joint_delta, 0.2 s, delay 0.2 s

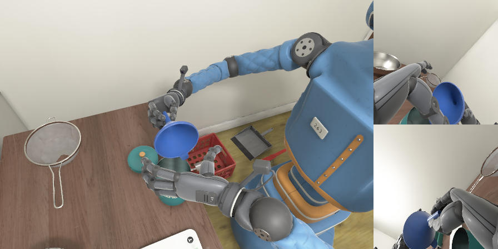R joints 41 49 -30 99 148 -19 11, 622 -197 1011, 8 96 26, 100 -8 0, 8, tips 17 32 123, 24 57 125, 6 55 124, -13 50 121. L joints 81 28 -61 95 70 -32 83, 636 -46 1052, -8 -96 -26, -100 9 0, 96, tips 17 37 107, 32 -130 106, 6 -131 108, -21 -131 104. Torso joints 242. Camera 749 225 1491, -27 -60 -76, -93 37 4

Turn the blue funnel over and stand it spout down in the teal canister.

R501500500500500499500492t503513496i499489496m500498499r500500500 L444452519504377528584500t500494505i499508507m500508507r501509508
